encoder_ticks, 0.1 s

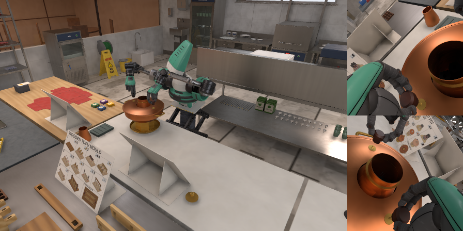R joints 139 66 -99 111 113 -70 0, 479 -176 263, 1 0 -100, 67 74 0, 24, tips 15 26 124, 23 64 125, 6 66 126, -10 43 56, -22 42 51. L joints 133 38 -89 113 86 -83 65, 480 33 259, 0 0 -100, -98 20 0, 24, tips 15 -26 124, 24 -64 125, 6 -66 125, -10 -43 56, -22 -42 50. Torso joints 173. Base. Camera 1580 1115 981, -68 -55 -48, -62 78 0
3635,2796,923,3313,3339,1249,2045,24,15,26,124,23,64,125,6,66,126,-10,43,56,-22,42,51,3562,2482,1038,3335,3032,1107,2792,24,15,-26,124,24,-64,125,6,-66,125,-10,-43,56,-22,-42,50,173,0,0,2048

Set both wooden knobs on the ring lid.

3621,2793,925,3302,3365,1256,1967,9,17,43,120,22,55,123,6,57,123,-10,42,56,-21,41,51,3577,2460,1027,3335,3020,1073,2864,9,16,-43,120,22,-56,123,6,-57,122,-10,-43,56,-21,-42,51,173,0,0,2048
